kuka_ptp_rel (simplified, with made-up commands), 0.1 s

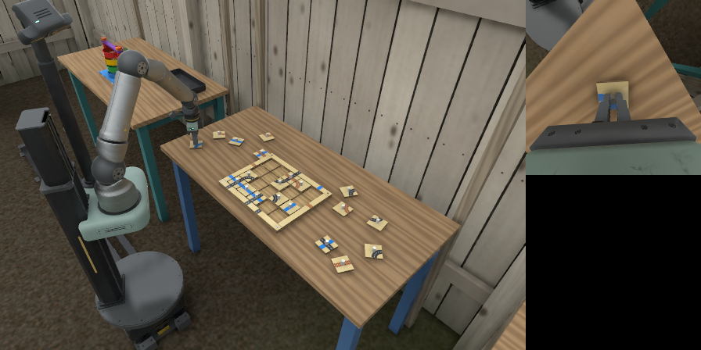R joints -40 27 3 113 -2 40 54, 386 312 807, 0 0 -100, 18 98 0, 10. Torso joints 412. Base. Camera 285 -1169 1809, 22 74 -64, 96 -28 0

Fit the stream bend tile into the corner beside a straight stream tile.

PTP_REL {A1 0.04, A2 -0.78, A3 0.04, A4 -0.14, A5 0.06, A6 0.90, A7 -0.05}
GRIP(0.4)
